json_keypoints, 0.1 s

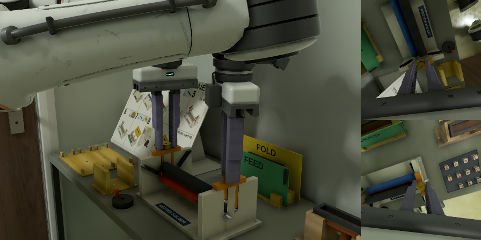R 525 -238 865, 0 0 -100, -62 -78 0, 21. L 567 -36 866, 0 0 -100, -92 39 0, 21. Base. Camera -12 -613 1140, 71 65 -27, 68 -74 0
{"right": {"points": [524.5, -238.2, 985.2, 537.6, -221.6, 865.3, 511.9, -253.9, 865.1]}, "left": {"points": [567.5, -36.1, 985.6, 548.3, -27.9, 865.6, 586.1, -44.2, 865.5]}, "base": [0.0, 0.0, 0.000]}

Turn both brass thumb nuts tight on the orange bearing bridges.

{"right": {"points": [524.4, -238.0, 985.3, 538.8, -230.7, 865.3, 510.8, -244.6, 865.2]}, "left": {"points": [567.1, -35.3, 985.6, 556.8, -23.5, 865.5, 578.1, -48.6, 865.8]}}
